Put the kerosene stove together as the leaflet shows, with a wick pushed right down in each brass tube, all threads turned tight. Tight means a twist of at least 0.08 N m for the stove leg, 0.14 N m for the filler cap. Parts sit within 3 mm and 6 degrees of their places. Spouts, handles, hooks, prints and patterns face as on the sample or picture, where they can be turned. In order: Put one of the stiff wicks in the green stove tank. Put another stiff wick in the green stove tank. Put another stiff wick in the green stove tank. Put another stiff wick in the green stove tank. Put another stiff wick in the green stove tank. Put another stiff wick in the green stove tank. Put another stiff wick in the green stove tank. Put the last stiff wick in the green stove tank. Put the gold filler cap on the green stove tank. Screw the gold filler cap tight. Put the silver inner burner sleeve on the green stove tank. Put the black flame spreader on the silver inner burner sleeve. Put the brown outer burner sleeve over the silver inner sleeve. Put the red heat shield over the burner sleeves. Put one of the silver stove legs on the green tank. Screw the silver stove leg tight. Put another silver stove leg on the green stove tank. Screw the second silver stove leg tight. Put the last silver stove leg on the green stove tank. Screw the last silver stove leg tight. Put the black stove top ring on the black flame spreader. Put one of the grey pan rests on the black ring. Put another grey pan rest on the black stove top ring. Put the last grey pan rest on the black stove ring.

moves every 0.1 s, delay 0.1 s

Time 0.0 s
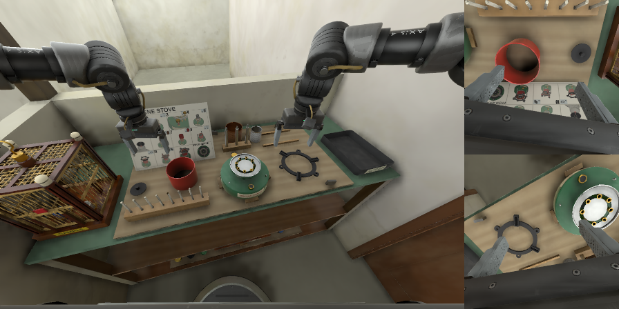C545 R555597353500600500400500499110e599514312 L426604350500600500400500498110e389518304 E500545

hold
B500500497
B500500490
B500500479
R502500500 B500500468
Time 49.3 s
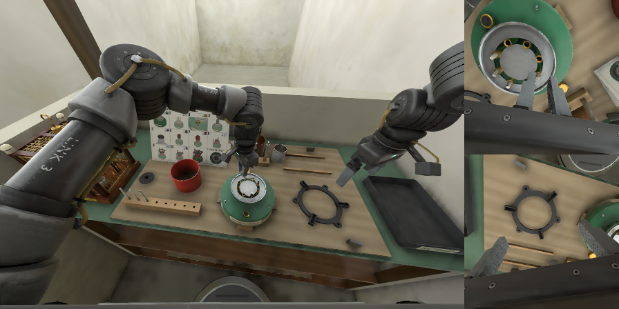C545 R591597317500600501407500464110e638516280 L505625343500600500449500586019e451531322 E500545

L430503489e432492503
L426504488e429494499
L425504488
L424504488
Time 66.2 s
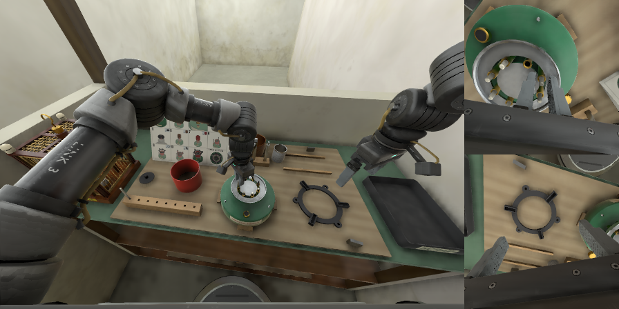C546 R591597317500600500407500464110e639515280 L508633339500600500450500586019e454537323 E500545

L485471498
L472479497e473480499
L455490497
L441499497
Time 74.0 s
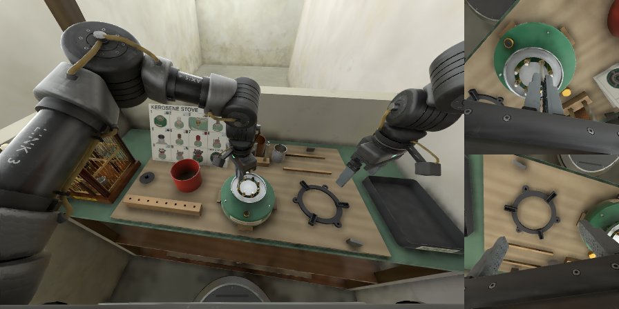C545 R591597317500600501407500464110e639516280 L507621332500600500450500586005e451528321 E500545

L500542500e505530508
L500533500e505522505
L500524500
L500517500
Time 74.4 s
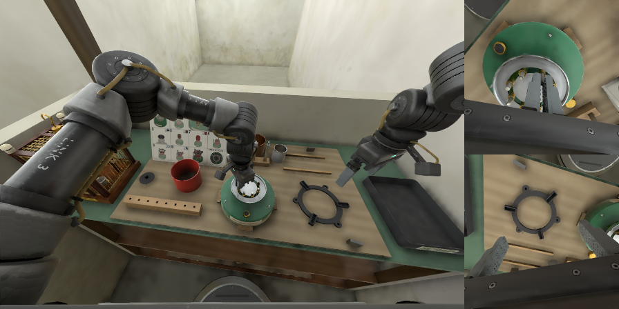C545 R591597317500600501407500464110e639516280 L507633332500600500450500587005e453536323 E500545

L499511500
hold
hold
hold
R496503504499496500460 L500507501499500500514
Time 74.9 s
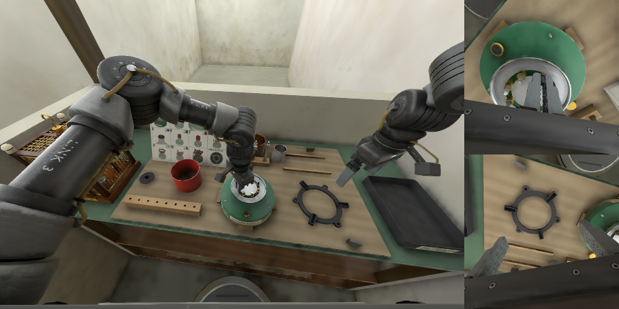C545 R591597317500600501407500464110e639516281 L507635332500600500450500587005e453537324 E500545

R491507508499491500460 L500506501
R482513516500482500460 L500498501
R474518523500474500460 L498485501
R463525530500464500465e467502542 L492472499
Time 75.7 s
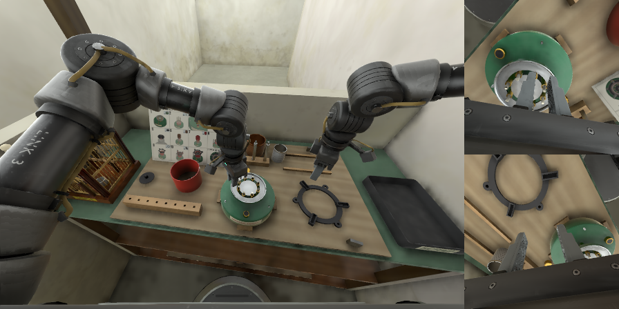C545 R568614335500600500462500407047e615519306 L496622331500600500450500586019e440527322 E500545

R449535541500450501500e444520540 L429475494
R449535541501450501500e442521535 L425475494
R450536541501449501500 L424475493
R450536541501449500500e440533528 L425475493
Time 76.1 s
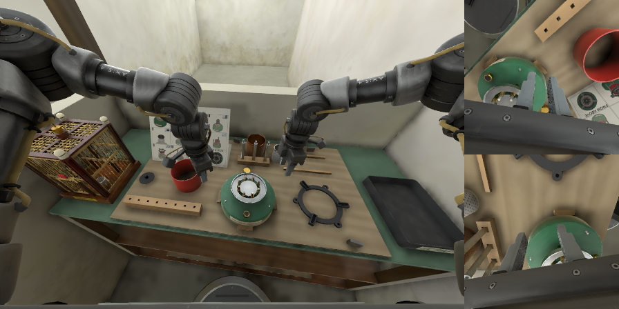C545 R548628351500600499528499404047e593527320 L468612328501600500450500587019e412520315 E500545

R451536541501449500500 L426476493
R452535539501451500500e440538518 L430477494e439488462
R455532537501454501500e441537512 L435479494e447489461
R460528533501459501500e445538507 L446482495e461485463
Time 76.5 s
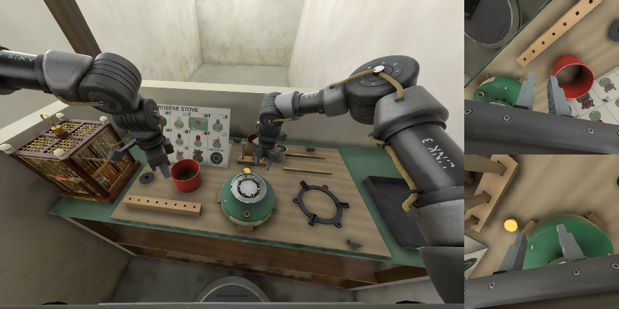C546 R530641365500600499580499440047e569542327 L442603325501600500450500587019e388515301 E500545

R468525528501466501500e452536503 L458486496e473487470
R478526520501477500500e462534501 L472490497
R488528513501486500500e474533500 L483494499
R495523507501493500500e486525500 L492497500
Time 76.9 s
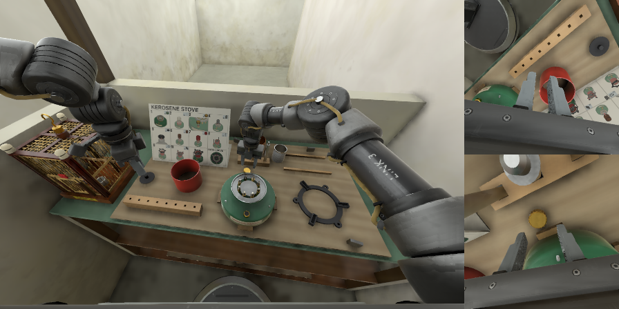C545 R520652374500600499596500472047e553555328 L429599324501600500450501587019e379512291 E500545

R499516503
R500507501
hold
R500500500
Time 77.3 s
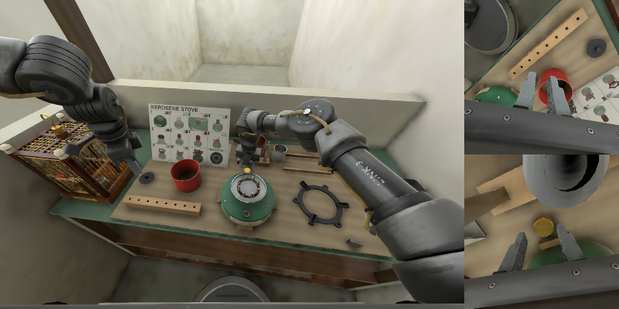C545 R519656374500600500597500474047e551559327 L428599324500600500450501587019e379512291 E500545

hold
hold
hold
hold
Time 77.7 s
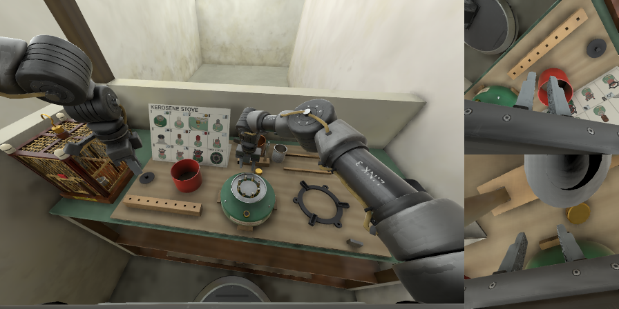C545 R519656374500600500597500474047e551559327 L428599324500600500450501586019e379512291 E500545

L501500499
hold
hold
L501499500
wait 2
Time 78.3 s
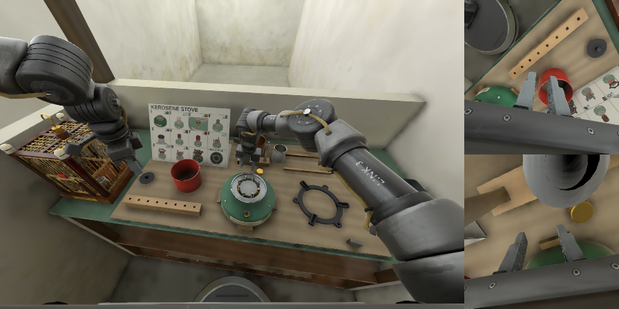C545 R519656374500600500597500474047e551559327 L428599324500600500450501587019e379512291 E500545

R500494499
R501487499
R504480500500499500500
R509478500
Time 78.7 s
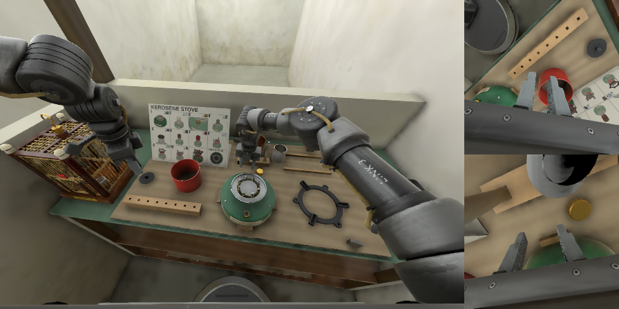C545 R520652374500600500597500474047e553556328 L428599324500600500450501587019e379512291 E500545

R518486499500497500500
R525496497500496500500
R532502497500495500500
R532504497500495500500
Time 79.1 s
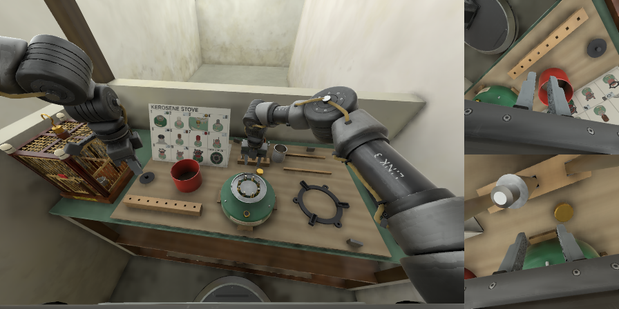C545 R528649374500600500598500479047e562552328 L428599324500600500450501586019e379512291 E500545

R526510498500496500500
R517517499500497500500
R508519499
R503515500
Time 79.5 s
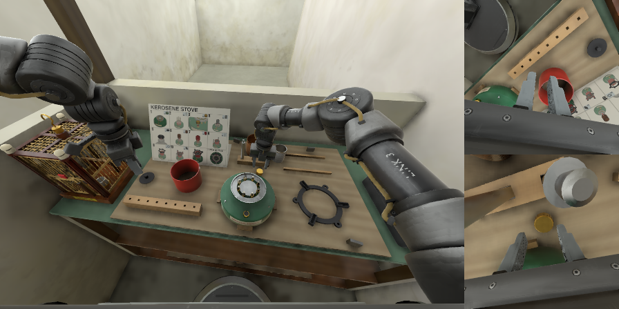C545 R536654373500600500599500483047e568555329 L428599324500600500450501586019e379512291 E500545

R501508500
hold
hold
hold
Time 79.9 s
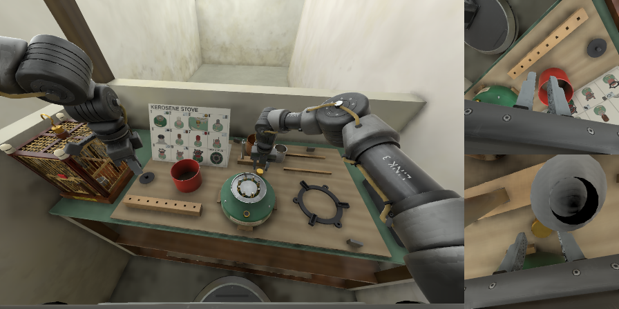C545 R536656373500600500599500483047e568556329 L428599324500600500450501586019e379512291 E500545

hold
R499504500
R499509500
R499515500
R500517501
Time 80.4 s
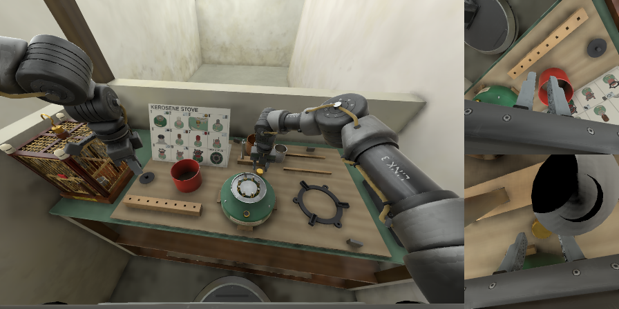C545 R536659374500600500599500483047e567558329 L428599324500600500450501586019e379512291 E500545

R500516500
R501513499499500500460e498515500
R500509498498500500460
R500508498498500500460
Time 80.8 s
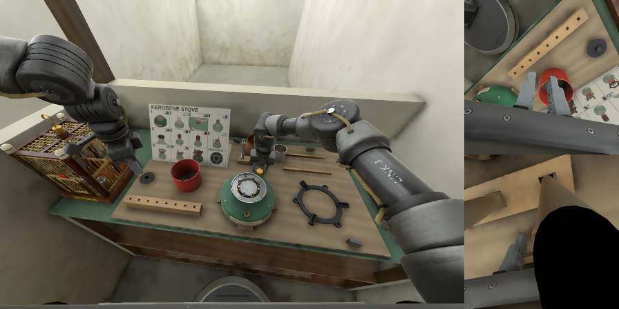C545 R536662374501600502599499483041e567562329 L428599324500600500450500587019e379512292 E500545

R500508498498500501460 L500501501
hold
hold
R500506497
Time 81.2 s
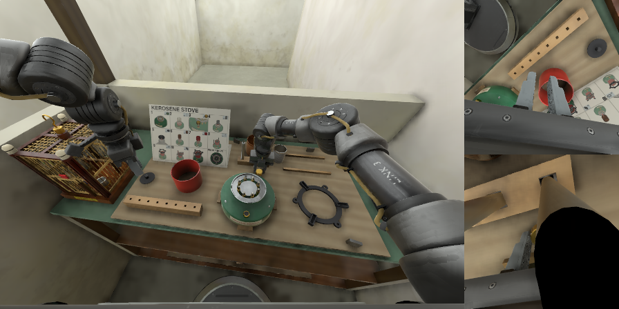C545 R536662375501600502599499483033e566563329 L428600324500600500450500587019e379513292 E500545

R500501497
R500492497
R500475498
R499457497
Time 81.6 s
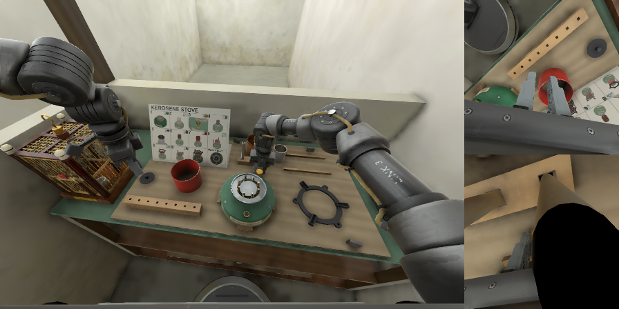C546 R536659373500600500599500483033e568560328 L428600324500600499450501586019e379512291 E500545

R495446486500498500500
R491447472499495500500
R488450461499493500500
R486454456499493500500e517461492
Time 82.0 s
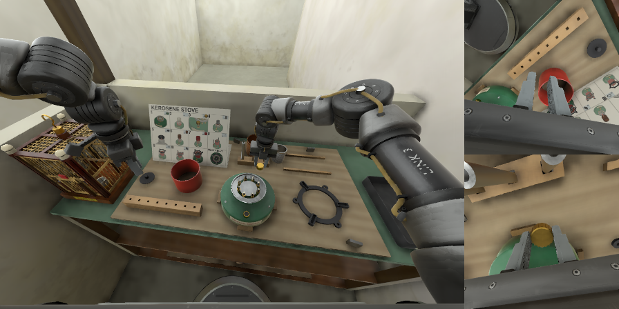C545 R532637363500600500599500489033e575545328 L428599324500600500450501587019e379512291 E500545

R486461455500493500500
R486471456500493499500
R483481449499491500500
R480491440499490500500
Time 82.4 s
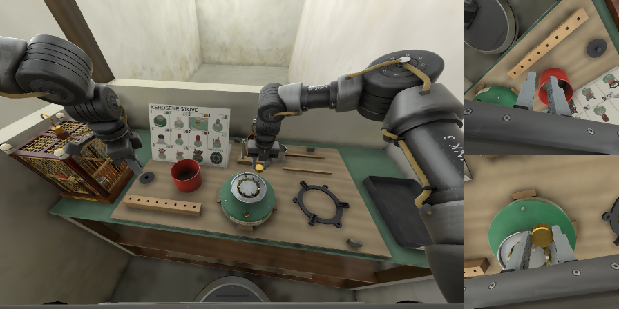C545 R526626344500600500600500500033e579534325 L428599324500600500450501587019e379512291 E500545

R478497432499489500500e492493499
R477500428499488500500e482494500
R476503428499488500500
R478508434499489500500
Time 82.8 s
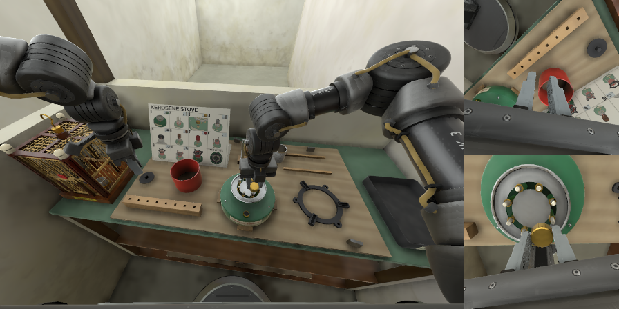C545 R518626318500600501599500515033e574531325 L428599324500600500450501587019e379512291 E500545

R482516446499491500500
R487523461499493500500
R492531477
R497534490
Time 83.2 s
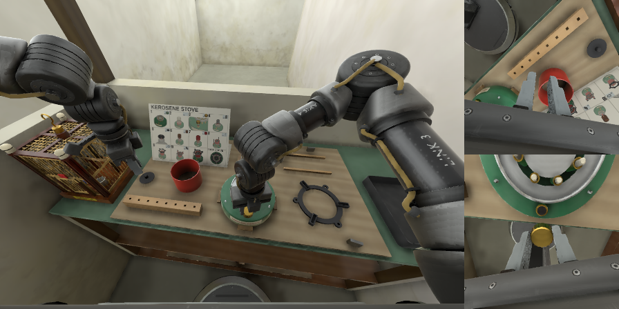C545 R514636304501600500597499523033e563538327 L428599324500600500450501586019e379512291 E500545

R500529497
R500519499
R500509500
hold
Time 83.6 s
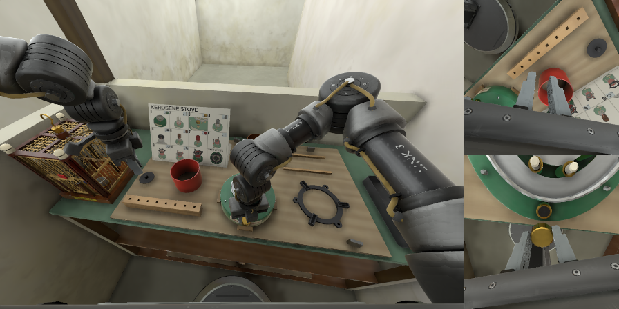C546 R514642304500600500597500523033e562545328 L428599324500600500450501586019e379512291 E500545

hold
hold
hold
hold
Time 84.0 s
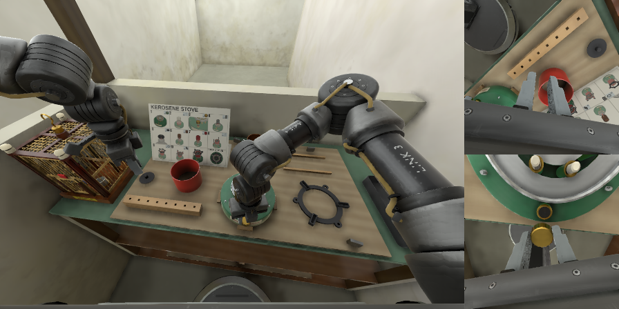C545 R514642304500600500597500523033e562546328 L428599324500600500450501586019e379512291 E500545

hold
R501501504
R502502510501499500500e504498500
R503503515e506499500
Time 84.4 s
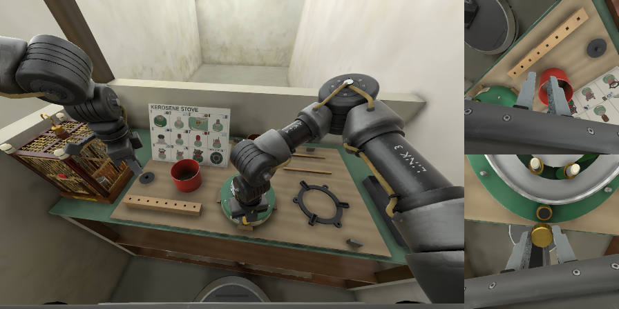C545 R514643306500600500597499523033e563546328 L428599324500600500450501586019e379512291 E500545

R503504517e506500500
R502506513501501501500
R501508509
R500510504
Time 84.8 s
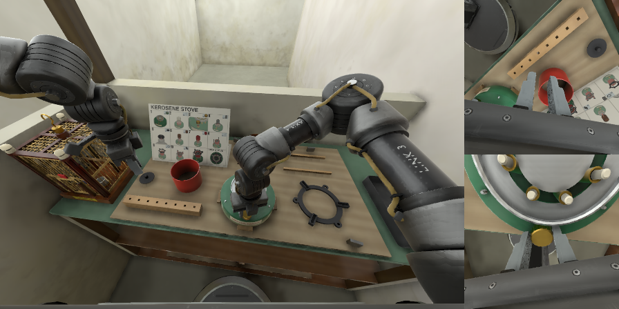C545 R515645311500600501597500523033e565546328 L428599324500600500450500586019e379512291 E500545

R500510501
hold
hold
R500505500
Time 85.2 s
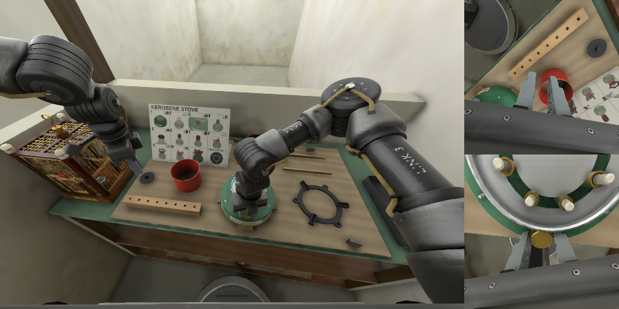C545 R515646311500600501597500523034e565548328 L428599324500600500450501587019e379512291 E500545

hold
hold
hold
R500503500500510500500
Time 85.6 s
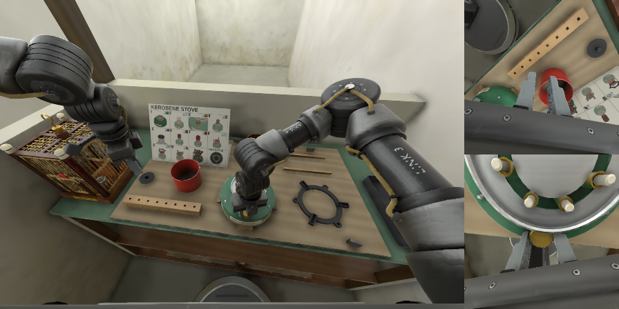C545 R515646311500600501597500523033e565548328 L428599324500600500450500586019e379512291 E500545

R500503500500522500500
R500503500500536500500
R499503500500544500500
R499503500499541500500
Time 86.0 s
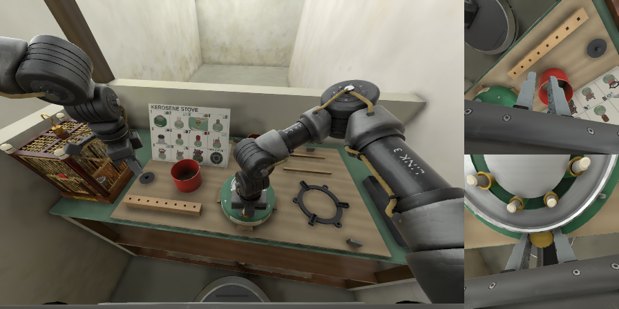C545 R515646311500600501599500483033e565549329 L428599324500600500450500586019e379512291 E500545

R499503500499533500510
R499503500500521500508
hold
R500502500500497500500e499497500
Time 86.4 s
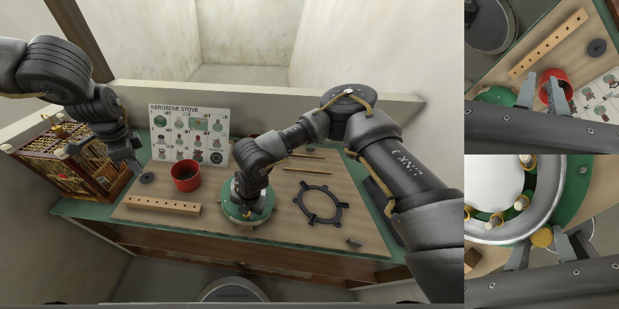C545 R514647311501600501589500454041e565551329 L428599324500600500450501586019e379512291 E500545

R500499500501485500500
R501498499508473498500
R500498499517465496500e469489497
R500498500523461497500e459480494
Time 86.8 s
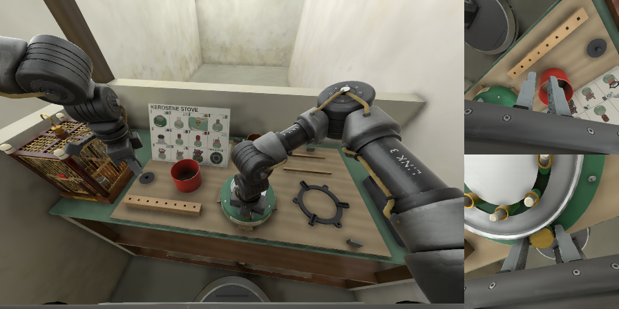C545 R514647311501599511598501482041e560548328 L428599324500600500450501587019e379512291 E500545

R500498500525460499500
R500497500522460502500
R500498499517461504500
R501499501510467503500
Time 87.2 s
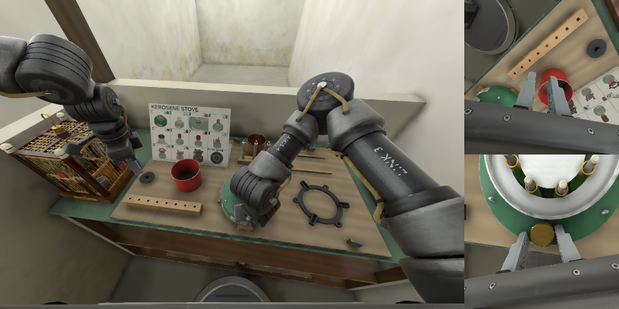C545 R515646311486592537594500535041e553546327 L428599324500600500450501586019e380512291 E500545

R502500501504475502460e540511505
R500499501501484501500
R500499500500493500500
R499500499500508500500
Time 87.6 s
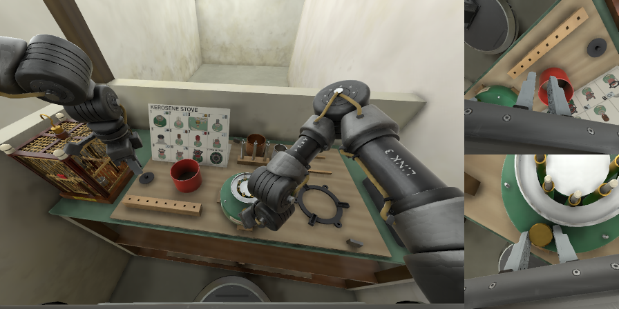C545 R515646311476590535583500556033e563549328 L428599324500600500450501586019e379512291 E500545

R500500499500523500500
R500500499500536499500
R500501499499544499500
R500501499499550500500
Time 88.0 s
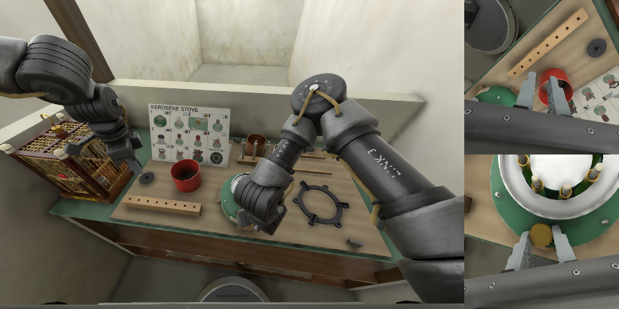C545 R515646311492591541598499520033e541544324 L428599324500600500450501586019e379512291 E500545

R500501500500554500500
R500501500500556500500
R500501499500557500500e477494489
R500500499500551500500e484491491
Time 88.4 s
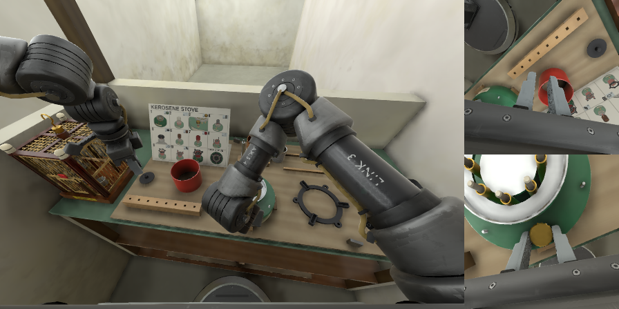C545 R515646311522591536587499450033e528541319 L428599324500600500450501586019e379512291 E500545

R500500499500541500510
R500500499500527501508
R500500499500514501500
R500500500500497500500
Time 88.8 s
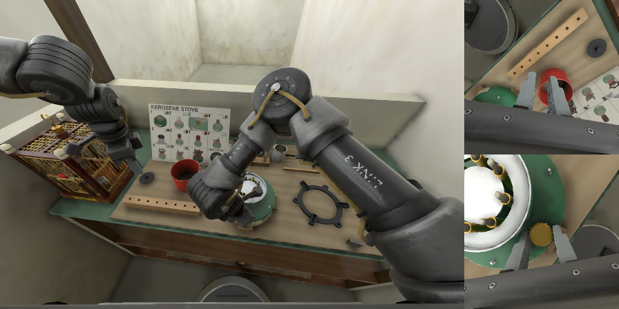C546 R515646311534591525559500419041e526541318 L428599324500600500450501587019e379512291 E500545

R500500500500482500500
R500500500500466500500
R500500500500453500500e501495499
R500500500500445500500
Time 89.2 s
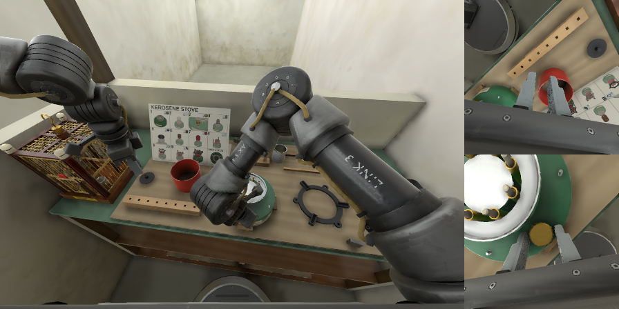C545 R515646311523591535585499447041e526539317 L428599324500600500450501587019e379512291 E500545

R500500500500444501500
R500499500500445501500
R501500500500447501500
R501500500501452500500e566513521
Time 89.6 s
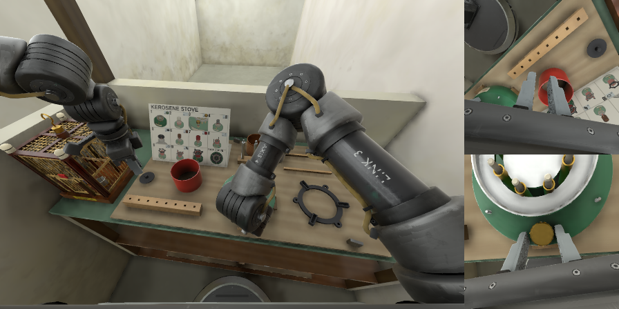C545 R515646311493591541598500518041e539541323 L428599324500600500450501586019e379512291 E500545

R500500501501460500500
R500500500501471500460
R500500500500483500500
R500500499500499500500
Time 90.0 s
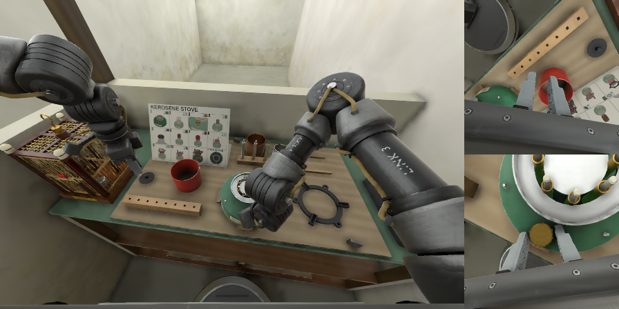C545 R515646311476591535582500557035e560546328 L428599324500600500450501587019e379512291 E500545

R499500499500515500500
R500500500500530500500
R499500500499540500500e425479480
R500500500500547500500
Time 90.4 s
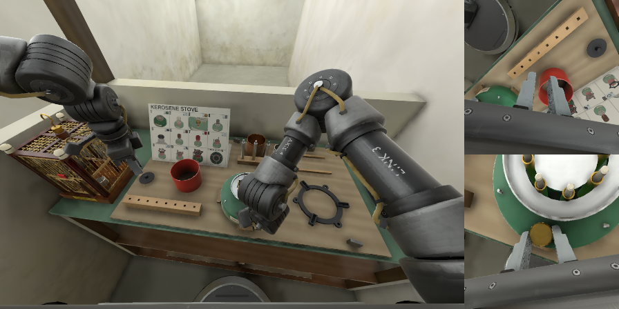C545 R515646311492591541598500520033e543542324 L428599324500600500450501586019e379512291 E500545

R500500500500553500500
R500500500500556500500
R500500500500558500500
R500500500500554500500
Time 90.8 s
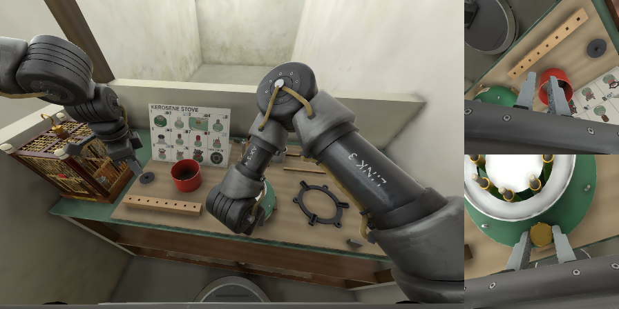C545 R515646311522591536587499450033e526538317 L428599324500600500450501586019e379512291 E500545

R500500500500546500500
R500500500500534500510
R500500500501520500508
R500500500501510500500
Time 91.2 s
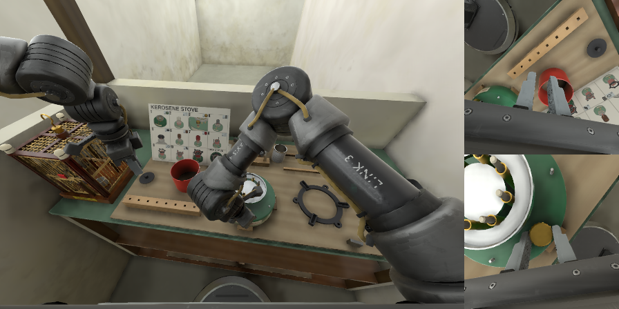C545 R515646311534591525561499420043e526540317 L428599324500600500450501587019e379512291 E500545

hold
hold
hold
hold
R500500500500488500500
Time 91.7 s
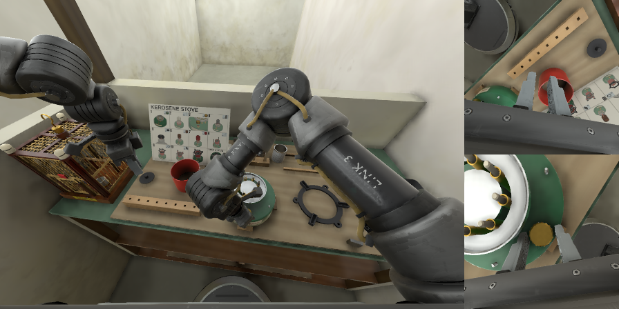C545 R515646311535590525558500419041e526540317 L428599324500600500450501586019e379512291 E500545

R500500500500475500500
R500500499500460500500e498493498
R500500499500451500500
R501500500500445500500
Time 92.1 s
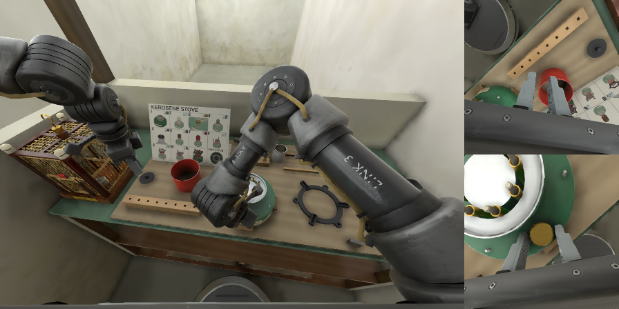C545 R515646311521590537588500452041e526539317 L428599324500600500450501586019e379512291 E500545

R500500500500444500500
R501500500500446500500
R500499500500448500500e564517524
R500500500500455501500
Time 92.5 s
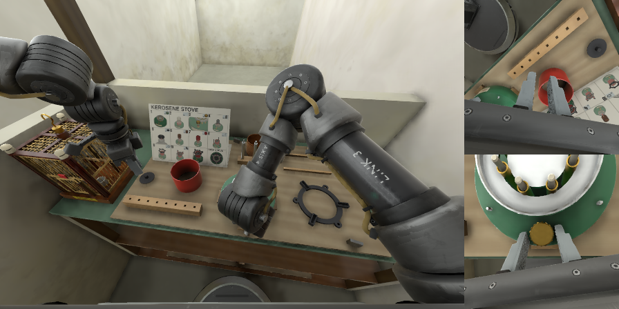C545 R515646311488591540595499530041e540541323 L428599324500600500450501586019e379512291 E500545

R501500501500462501460
R501500501500475500500
R500499500500487500500
R499500499500504500500
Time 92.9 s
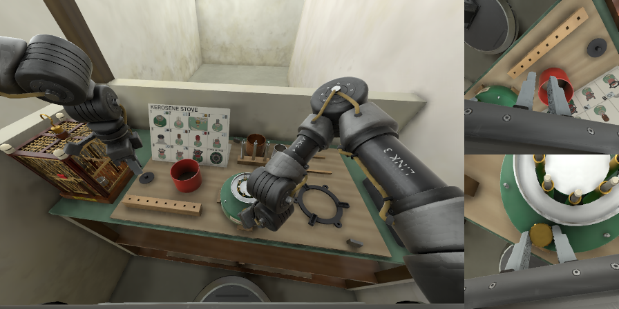C546 R514646311476591535583500556033e562548328 L428599324500600500450500587019e378512291 E500545

R499500499500519500500
R499500499500533499500
R499500499500543499500
R499500499500549500500
